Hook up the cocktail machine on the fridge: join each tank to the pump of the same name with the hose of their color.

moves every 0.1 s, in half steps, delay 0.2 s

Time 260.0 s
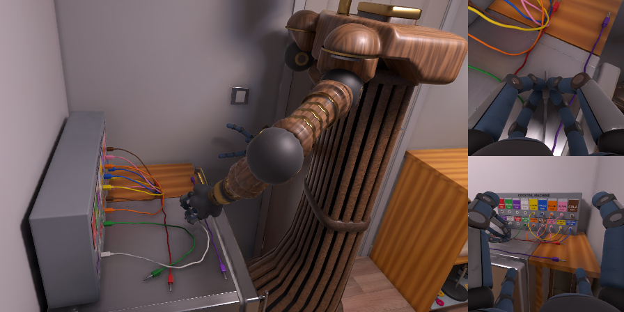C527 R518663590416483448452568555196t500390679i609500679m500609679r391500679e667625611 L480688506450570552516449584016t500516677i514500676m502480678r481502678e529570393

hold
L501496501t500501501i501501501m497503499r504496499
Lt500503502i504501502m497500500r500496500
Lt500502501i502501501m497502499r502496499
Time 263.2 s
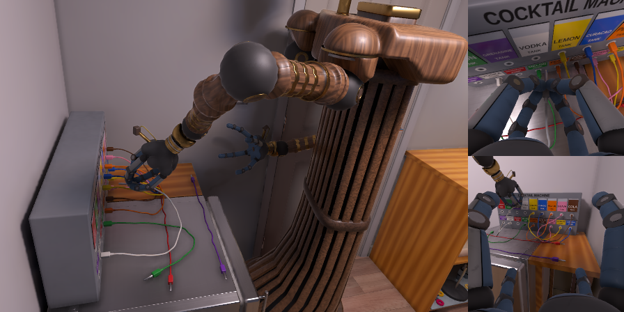C527 R518663590416483448452568555196t500390679i609500679m500609679r391500679e667625611 L434648483431573497444451567011t500513676i511499675m503482677r483504677e513535407

L480546497500478500500t500501501i501501501m497503499r503496499
L492536500500484500500t500496498i495500497m497508496r508497496
L499520501499492501500m498509495r509497495
L501506501
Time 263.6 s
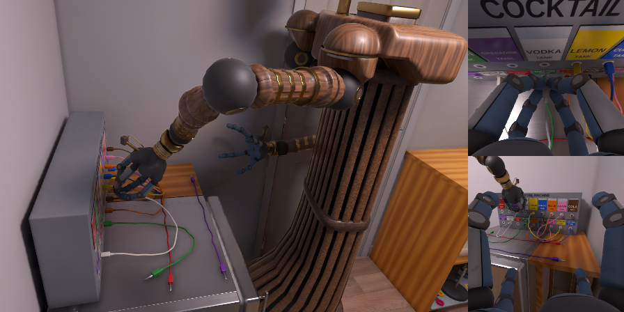C527 R518663590416483448452568555196t500390679i609500679m500609679r391500679e667625611 L425657479434573483432452554015t500515677i513500676m502481678r482503678e505544413

hold
L504498502500500500500t500504502i504500502m497500500r500496500
Lt500501500i500501500m497505498r505496498
L501498501t500498499i497500498m497508496r507496496
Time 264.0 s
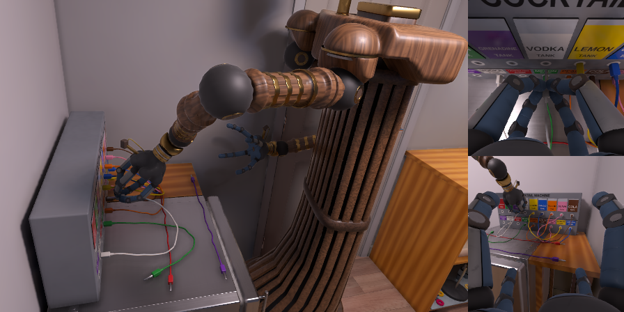C527 R518663590416483448452568555196t500390679i609500679m500609679r391500679e667625611 L425659479434573481431451553011t500513676i511500675m503482677r483504677e503547414

Lr508497496
hold
hold
L493496498503502492500i497501499
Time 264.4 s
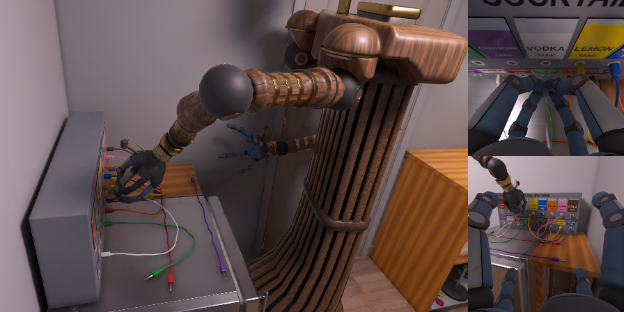C527 R518663590416483448452568555196t500390679i609500679m500609679r391500679e667625611 L425659479434573481431452553011t500512676i511499674m503482677r483504677e503547414

L486494494505502485500
L483494494503502486500
L483496497
L487502498
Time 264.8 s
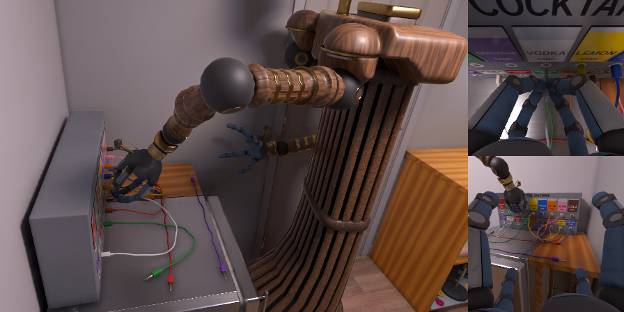C527 R518663590416483448452568555196t500390679i609500679m500609679r391500679e667625611 L423659478440578483428455553011t500512676i511499675m503482677r483504677e504544414

L493508498498500504500
L493510498498500510500
L493504498497500514500
L493500498497500514500t500501500i499501499m497506497r506496497
